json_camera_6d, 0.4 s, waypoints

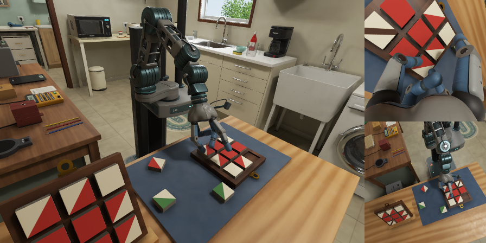R 92 90 712, 18 98 8, -74 19 -64, 27, tips 0 -22 156, 94 0 157, 0 24 160, 23 0 99. Base. Camera 494, 6 -86 -51
{"arm": {"position": [0.092, 0.090, 0.712], "rotation": [0.645, -0.055, -0.762, -0.744, 0.186, -0.642], "gripper": 0.027, "thumb": [0.000, -0.022, 0.156], "index": [0.094, 0.000, 0.157], "middle": [0.000, 0.024, 0.160], "ring": [0.023, 0.000, 0.099]}, "base": [0.000, 0.000, 0.000]}

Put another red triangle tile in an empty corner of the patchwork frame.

{"arm": {"position": [0.090, 0.094, 0.714], "rotation": [0.614, -0.091, -0.784, -0.753, 0.230, -0.616], "gripper": 0.012, "thumb": [0.000, -0.013, 0.152], "index": [0.093, 0.000, 0.157], "middle": [0.000, 0.010, 0.154], "ring": [0.023, 0.000, 0.099]}, "base": [0.000, 0.000, 0.000]}
